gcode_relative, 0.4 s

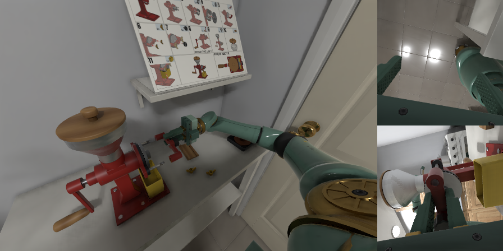R 501 -183 159, 0 100 0, 1 0 -100, 18. L 331 464 182, 0 0 -100, 0 -100 0, 110. Base. Head -34 34. Camera 171 -50 456, 68 -47 -57, -57 -83 0

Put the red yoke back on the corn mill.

T1 G91 G1 X0.2 Y5.7 Z0.8 A0.0 B0.0 C0.0 S0.2
